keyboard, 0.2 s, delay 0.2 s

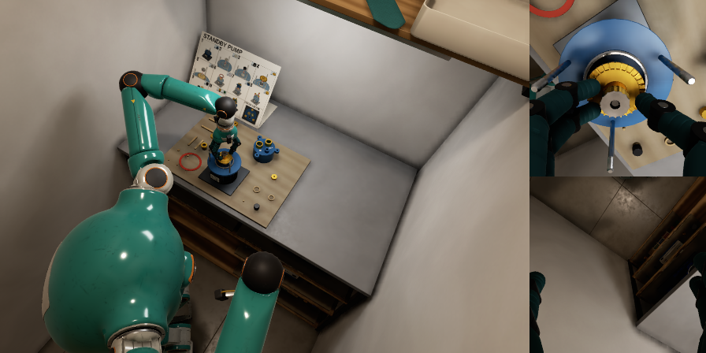R 55 786 184, 0 100 0, -16 0 99, 126, tips 0 -75 146, 12 74 147, -12 74 147. L -47 987 786, 0 100 0, 90 0 43, 30, tips 0 24 145, 12 -23 147, -12 -23 147. Base. Camera 1145, 9 82 57, 99 -11 0

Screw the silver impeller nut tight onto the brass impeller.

L> a1 q24
